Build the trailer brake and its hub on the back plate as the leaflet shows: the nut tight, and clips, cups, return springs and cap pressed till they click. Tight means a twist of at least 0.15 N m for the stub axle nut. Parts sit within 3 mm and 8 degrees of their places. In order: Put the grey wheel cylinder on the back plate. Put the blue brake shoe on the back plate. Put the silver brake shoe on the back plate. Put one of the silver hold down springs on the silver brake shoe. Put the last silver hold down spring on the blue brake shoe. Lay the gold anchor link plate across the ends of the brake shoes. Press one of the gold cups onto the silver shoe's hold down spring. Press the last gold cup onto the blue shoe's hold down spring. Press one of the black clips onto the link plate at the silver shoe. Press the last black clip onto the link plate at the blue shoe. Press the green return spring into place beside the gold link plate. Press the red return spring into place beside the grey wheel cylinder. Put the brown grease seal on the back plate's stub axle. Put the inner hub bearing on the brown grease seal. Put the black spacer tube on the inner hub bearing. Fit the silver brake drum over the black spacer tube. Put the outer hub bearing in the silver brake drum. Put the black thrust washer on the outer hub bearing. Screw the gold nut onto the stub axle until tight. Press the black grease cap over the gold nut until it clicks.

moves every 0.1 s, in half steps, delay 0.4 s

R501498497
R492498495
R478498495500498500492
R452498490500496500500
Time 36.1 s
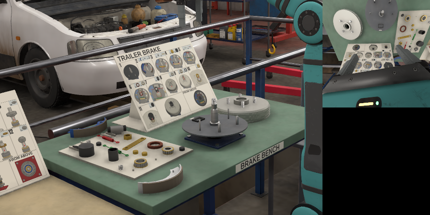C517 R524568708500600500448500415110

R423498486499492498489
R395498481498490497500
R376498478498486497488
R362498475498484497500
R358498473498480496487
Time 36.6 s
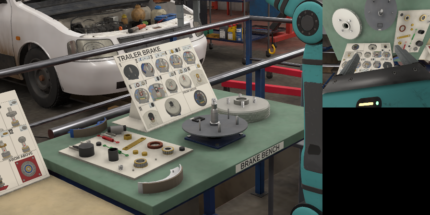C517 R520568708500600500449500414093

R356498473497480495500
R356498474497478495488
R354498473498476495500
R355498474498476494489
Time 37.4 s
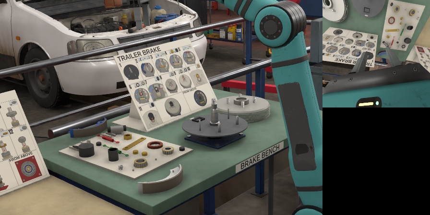C517 R481568701506600499465501406054

R463610492498474492500
R489632498498474492500
R500642498499474494500
R502646500499474494500
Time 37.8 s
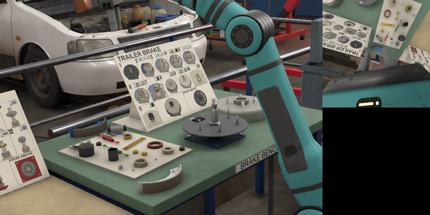C517 R457571697510599498480500402032

R504646500499476494500
R504648500500476494500
R504648500500478494500
R504646500502478496500
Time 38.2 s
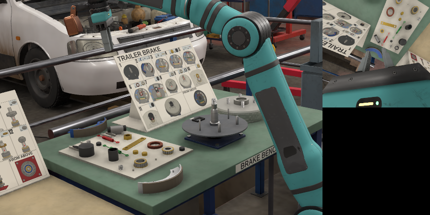C517 R454591697515599499494500400032

R504644500502480496500
R504642500502482496500
R504634500500486496500
R502618500500488498500
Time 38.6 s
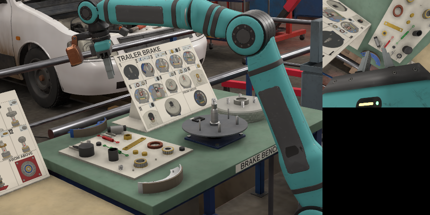C517 R454612697518598501506500400032

R502596498500492498500
R502570498
R502546498
hold
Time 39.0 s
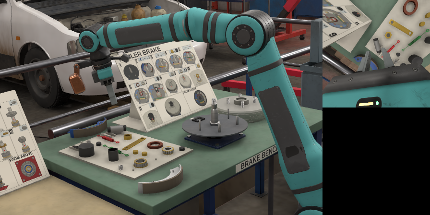C517 R454634697521598504516500401032

hold
hold
hold
hold
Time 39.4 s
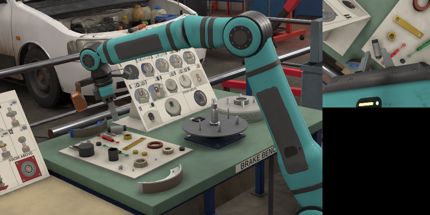C517 R455648697522598504519500402032

hold
hold
R504496501
hold
hold
R502496498
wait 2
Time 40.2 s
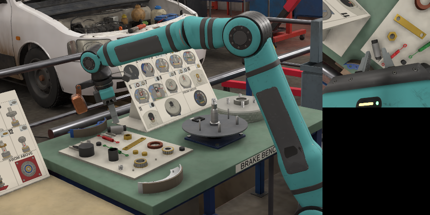C517 R455649697521598504519500402032

R500502498
R500510500
R500524500
R502534500500502500500
R502538498
R502534498
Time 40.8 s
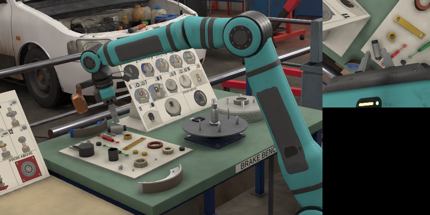C517 R455649697521598504519500402032

R502526498
R502518500
R502510500
hold
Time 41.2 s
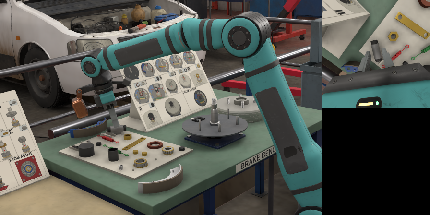C517 R455654697522598504519500402032

hold
R500498498500500500486
hold
hold
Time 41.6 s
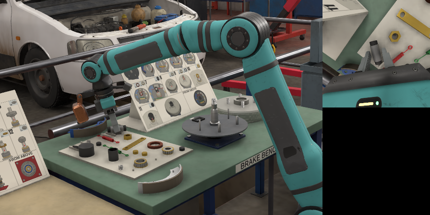C517 R455657697522598504518500402032

hold
R502496500
R502484500500500502493
R502466498500500502504
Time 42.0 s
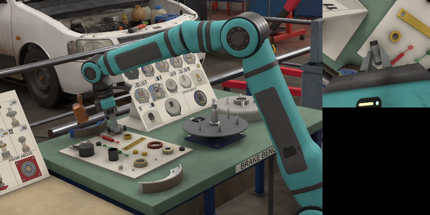C517 R455658697522598504518500402023

R508434499500496500500
R516410499500492500500
R541394497500486500500
R570392497500480500500
R603414495500474500500
R627440493500470500500
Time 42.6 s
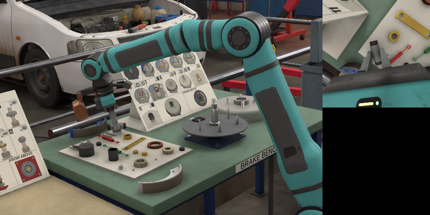C517 R455652697521598504519500402023

R643468491500468500500
R648484490500466500500
R650492491501464498500
R651496492501464498500
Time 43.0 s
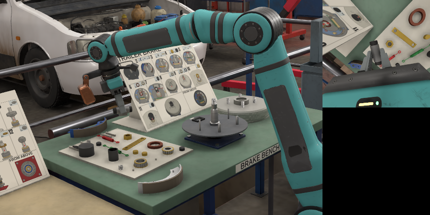C517 R466637697520598507530500405023

R651496491501464498500
R651496491500466500500
R649496490500468500500
R645500489500472500500
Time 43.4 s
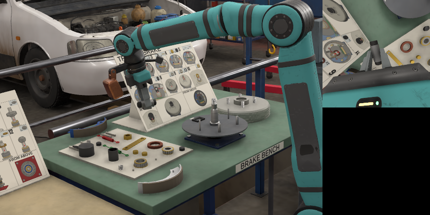C517 R488635696519598510547500412023

R624512490501478498500
R599526492501484498500
R562536495501490498500
R534536498500494500500
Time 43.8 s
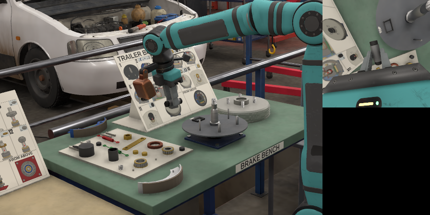C517 R509635695517598513561500421023

R514526497
R506512497
hold
hold
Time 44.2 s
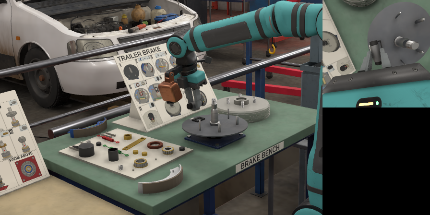C517 R526639694515598515569500428023

hold
R501500499
R500504500
R500508500
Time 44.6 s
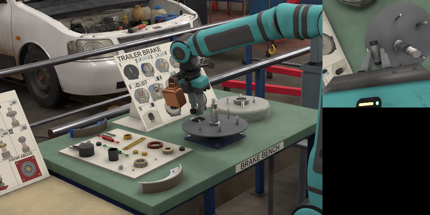C517 R527642693515598515570500429023

R500510500
R501512499
R501512499
R501512499
R501512499
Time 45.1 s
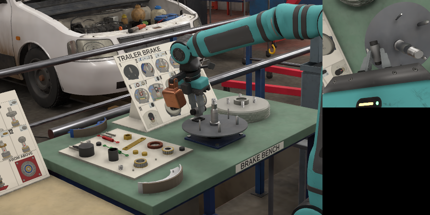C517 R527643694515598515570500429023

R501512499
R501510499
hold
hold
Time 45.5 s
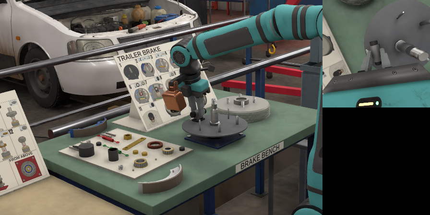C517 R527645694515598515570500429023

hold
hold
R501500499500500500510
R501500499500500500507
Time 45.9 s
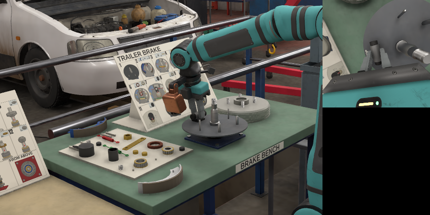C517 R527647693515598515570500429023

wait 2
R501496499
R501484499
R499468499
R484444496
